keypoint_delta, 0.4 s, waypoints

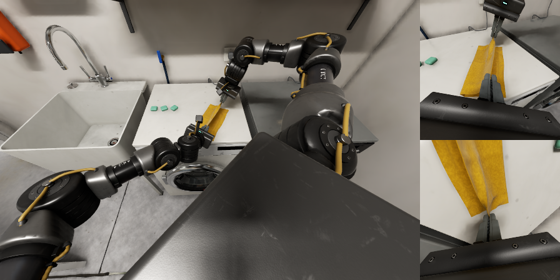R 70 479 655, -21 94 28, -86 -31 40, 2. L -19 479 443, 26 44 86, 88 26 -40, 2. Camera 555, 0 79 61, 100 0 0

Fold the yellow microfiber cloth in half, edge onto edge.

R502508499500499501508503498 L505507497496498503503501499
